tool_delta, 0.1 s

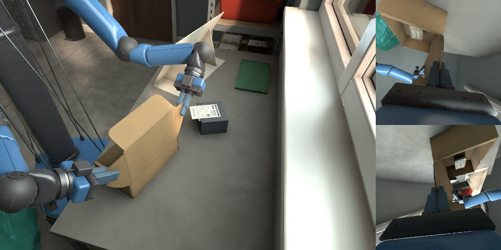R -199 557 374, 61 56 57, -67 -2 74, 6. L -23 556 624, -33 56 -76, 92 2 -39, 6. Base. Camera 738, 0 71 71, 100 0 0

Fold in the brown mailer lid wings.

R500506501515500511494 L500494501485501490494 B500500500
